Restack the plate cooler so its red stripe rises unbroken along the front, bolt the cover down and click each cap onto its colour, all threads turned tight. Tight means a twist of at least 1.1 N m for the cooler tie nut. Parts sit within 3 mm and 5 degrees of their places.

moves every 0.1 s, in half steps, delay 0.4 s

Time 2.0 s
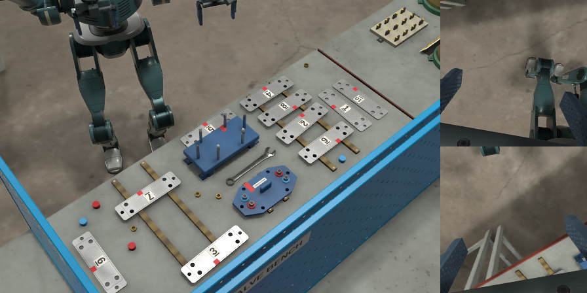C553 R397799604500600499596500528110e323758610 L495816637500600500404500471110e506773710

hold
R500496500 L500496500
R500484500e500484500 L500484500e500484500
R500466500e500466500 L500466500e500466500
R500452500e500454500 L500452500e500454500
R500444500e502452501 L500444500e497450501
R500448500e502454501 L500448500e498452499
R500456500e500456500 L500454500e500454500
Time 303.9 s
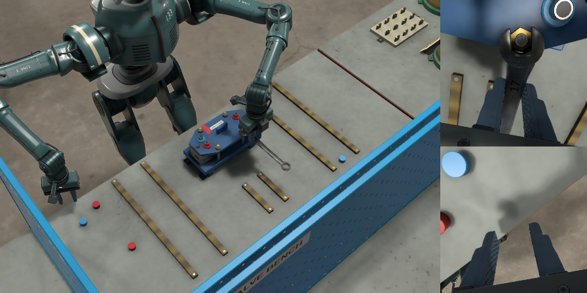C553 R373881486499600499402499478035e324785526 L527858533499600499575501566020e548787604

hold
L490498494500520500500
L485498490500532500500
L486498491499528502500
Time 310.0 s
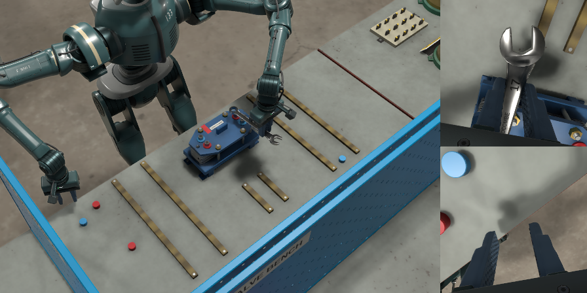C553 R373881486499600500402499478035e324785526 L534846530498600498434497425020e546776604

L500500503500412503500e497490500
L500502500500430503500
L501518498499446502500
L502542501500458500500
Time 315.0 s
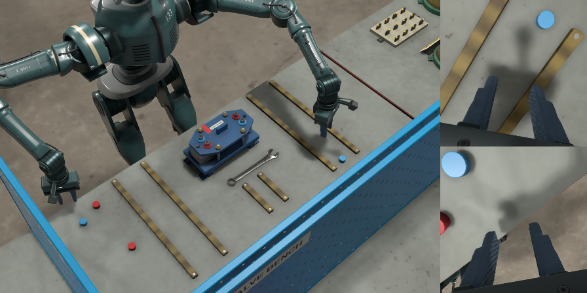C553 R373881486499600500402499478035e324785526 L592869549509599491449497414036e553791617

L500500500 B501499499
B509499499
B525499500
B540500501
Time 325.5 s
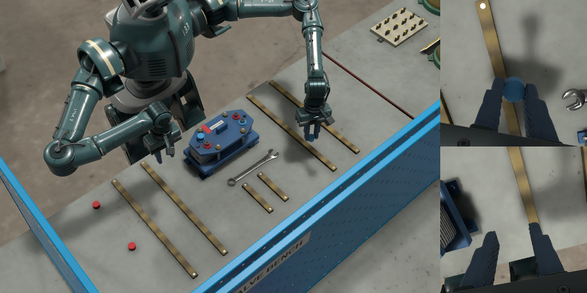C553 R452854508501600499419500441035e389802473 L574863539503599484403498474022e570786618

R401532459499478502500 L407464521500496500500
R400532460500478500500 L405466520502496501500
R398532466500476500500 L402466520500496503500e495474481
R399534470500476500500 L404470518500496500500e494470469
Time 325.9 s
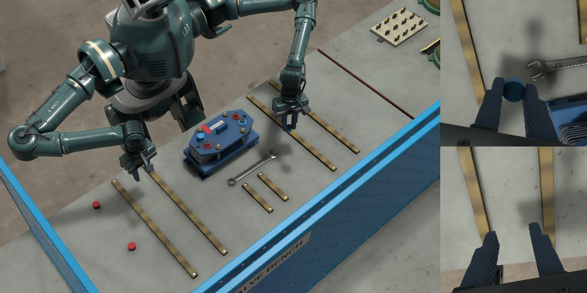C553 R433861496500600499430500428035e362798484 L554855544503599485404498471022e570781622

R403540473500478500500e456466568 L405478520500496500500e494474461
R411550478500478500500 L410492521502496501500e493482455
R438552484499482502500 L433514514
R464550493499486502500 L462530508
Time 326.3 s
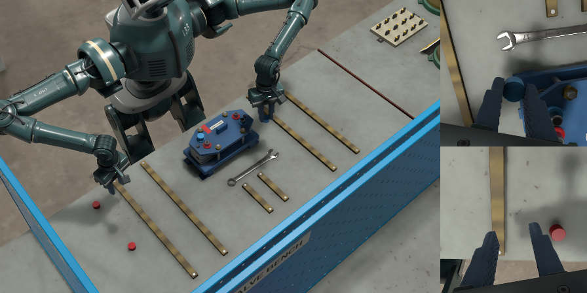C553 R412868489500600500443500418035e344790500 L535848548503599485405498468022e569777620

R488530498500492500500 L486526501499498502500
R497512500
hold
hold
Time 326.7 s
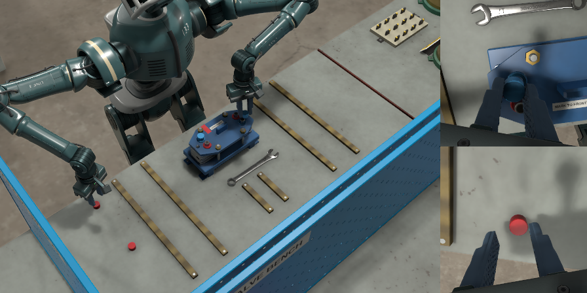C553 R396878485500600500454499411035e337784511 L518848552504599486406499466022e568773611

hold
hold
hold
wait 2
R498512499 L499508502
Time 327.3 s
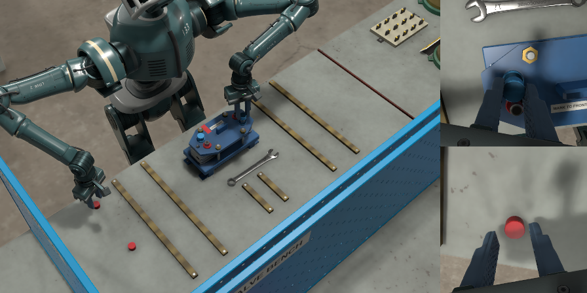C553 R395881485500600500457500410035e338785510 L517850552503599485406498465022e568774609

R498524499 L497516503
R498528499 L497520503
R500524500500500500465 L499520502
R500514500 L500520500
L500520500
R500500500 L500522500
L500528503
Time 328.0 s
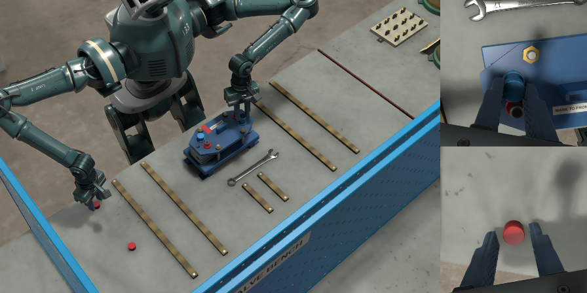C553 R395884485500600500457500410035e339786508 L517853552503599486406498465022e568776609

L500530503
hold
hold
hold
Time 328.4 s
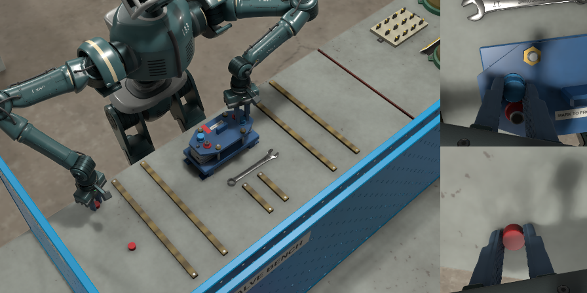C553 R395886485500600499457499410023e340786507 L517855552504599485406498465022e568777608

L500516503
L500506503
L500500503
L499496502
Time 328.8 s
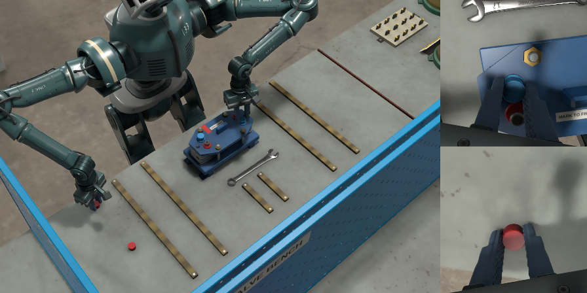C553 R395886485500600499457499410023e340786507 L517856552504599484406498465022e568778608

hold
hold
L499496502502500501510
L499496502502500501507
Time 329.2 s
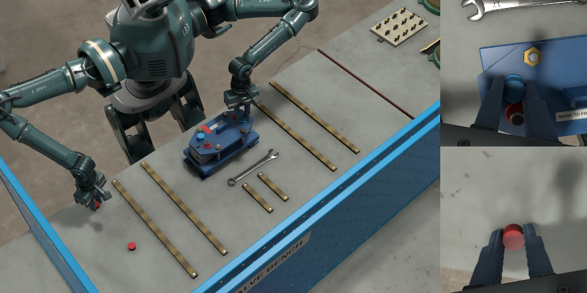C553 R395886485500600500457499410023e339786507 L517856552504599485406498465022e568778608

hold
hold
R502496501 L503496500
R506478502 L503476503
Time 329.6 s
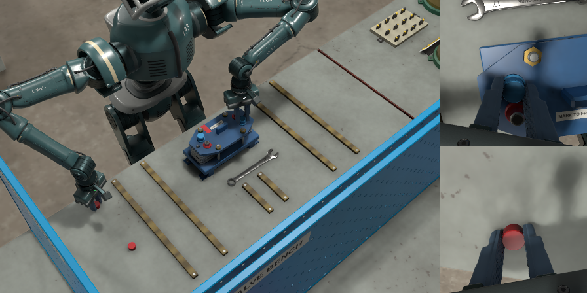C553 R395886484500600500457499410023e340786507 L517855552503599485406498465028e568778608

R519458505 L508454509e495470522
R545444512 L527440527504500501500
R573442519500502500500 L550438547506500502531
R590448526 L568452562507500504500
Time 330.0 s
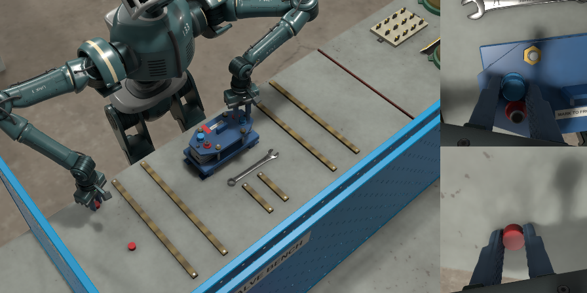C553 R395886485500600500457499410023e340786507 L517855552503599486406498465029e568778608

R598456530500502500500 L580468570509500502500
R601462532500504500500 L584482571509500502500
R599464534 L587490570509500502500
R600462537500502500500 L587496573509500502500
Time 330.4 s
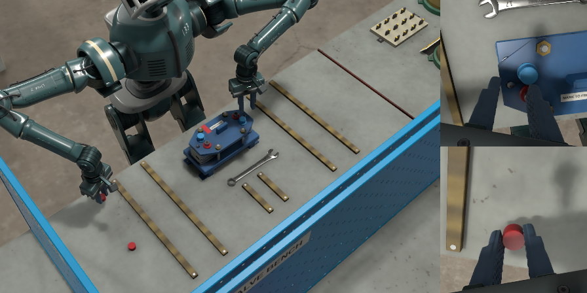C553 R404876487500600499456499410023e340786506 L523844557503599488406498465029e568772620

R597464540500502500500e599532426 L587500573507500501500
R597464543500502500500e612524429 L586510572507500501500
R596464544500502500500 L582522567507500501500
R596462547 L561536549507500501500
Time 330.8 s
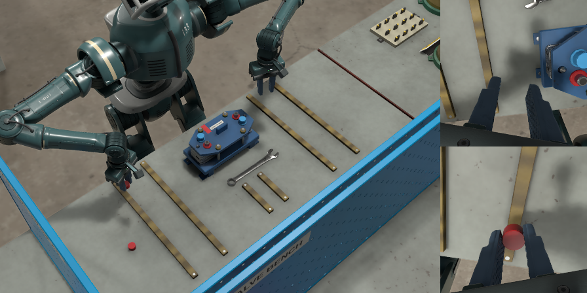C553 R425867493500600499454499411023e352794492 L540838572501600492406498466034e566779646

R594462550501502498500 L535542530504500501500
R591462550501504498500 L514530512503500500500
R591462550
R593464552500502500500e636488497
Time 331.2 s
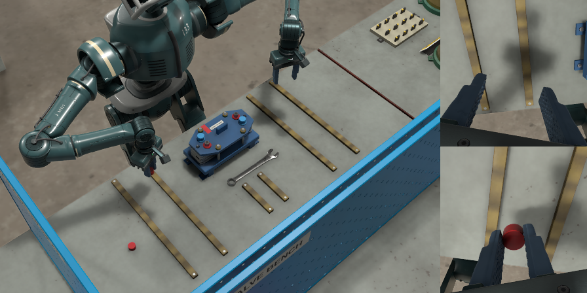C553 R445859502500600499453499412023e374800477 L557840586499600497406498466060e559788663

R593466554500502500500
R593474554500502500500
R588488550501502498500 L500500500
R566512537
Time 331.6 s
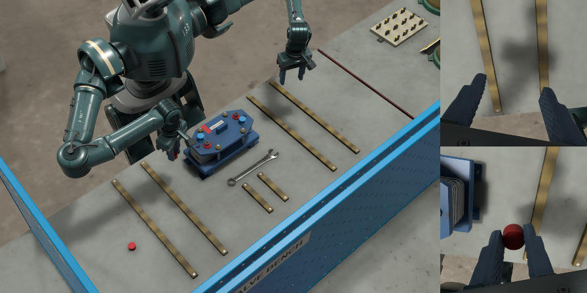C553 R464851512500600499451499413023e402802471 L562846590499600499406498466060e557790665

R540530521
R516528509
hold
R500502500500502500500
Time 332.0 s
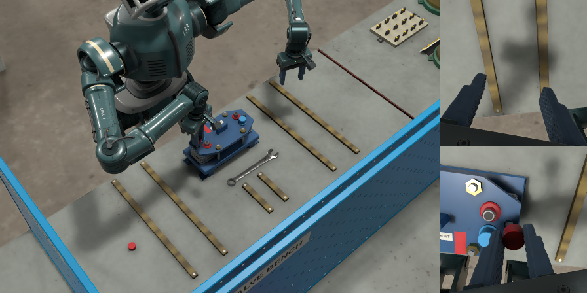C553 R483846523500600499450499414023e428799474 L562846590499600499406499466060e557790665

hold
hold
R498508499
R497518500
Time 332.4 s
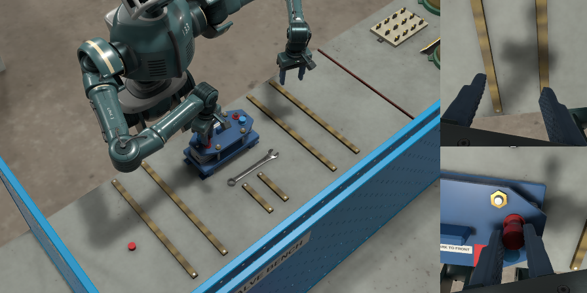C553 R489850526500600499450500414023e433802476 L562846590499600499406499466060e557790665

R497522500
R498520499
R500520500
R500522500
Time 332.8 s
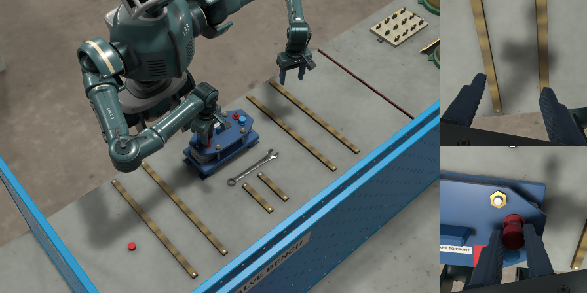C553 R489851526500600499449499414023e433802476 L562846590499600499406499466060e557790665

R500522500
R498526499
R498528499
hold
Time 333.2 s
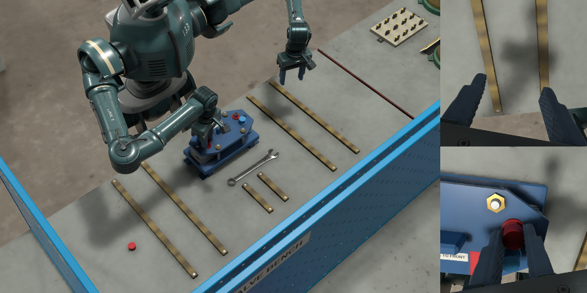C553 R488855526500600499449499414023e432804477 L562846590499600499406499466060e557790665

hold
R497528500
R497526500
R498516499
